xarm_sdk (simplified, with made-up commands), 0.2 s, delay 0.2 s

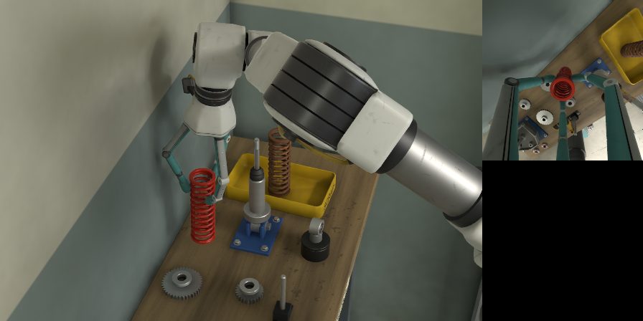R 657 -293 158, 14 3 -99, -86 -49 -13, 39, tips 0 -24 198, 23 14 199, -23 14 199. Base. Camera 59 599 1068, 39 -68 -62, -87 -49 -1
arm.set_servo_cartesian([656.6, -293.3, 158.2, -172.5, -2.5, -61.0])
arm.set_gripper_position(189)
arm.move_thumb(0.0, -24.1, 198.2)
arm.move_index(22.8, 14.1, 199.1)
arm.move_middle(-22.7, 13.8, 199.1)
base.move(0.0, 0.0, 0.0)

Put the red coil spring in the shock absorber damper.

arm.set_servo_cartesian([655.4, -295.1, 271.1, -172.5, -2.5, -61.0])
arm.set_gripper_position(116)
arm.move_thumb(0.0, 0.9, 190.2)
arm.move_index(-11.3, -6.4, 184.4)
arm.move_middle(10.4, -7.3, 185.0)
base.move(0.0, 0.1, 0.0)
